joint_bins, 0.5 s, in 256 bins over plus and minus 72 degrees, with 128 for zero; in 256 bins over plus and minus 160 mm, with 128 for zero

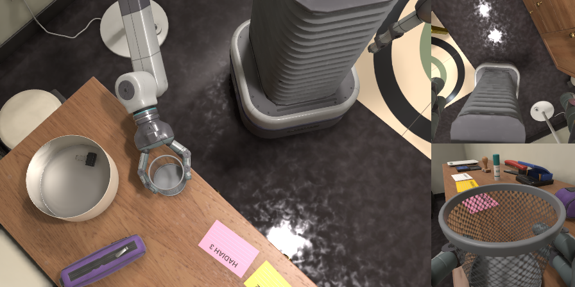R joints -35 48 13 102 -8 10 142, 500 -536 42, 94 16 -31, 17 -98 2, 66, tips 0 -42 145, 12 41 147, -12 42 147. L joints 124 16 -92 89 -63 96 -16, 412 -49 394, 0 0 -100, 0 -100 0, 126, tips 0 75 145, 12 -74 147, -12 -74 147. Torso joints 258. Camera 715 -461 1080, -26 5 -96, 20 98 -1

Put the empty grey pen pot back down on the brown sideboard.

128 128 128 128 130 128 126 141 128 111 130 128 145 130 128 146 130 128 128 128 128 128 128 128 255 128 128 128 128 128 128 128 128 128 128
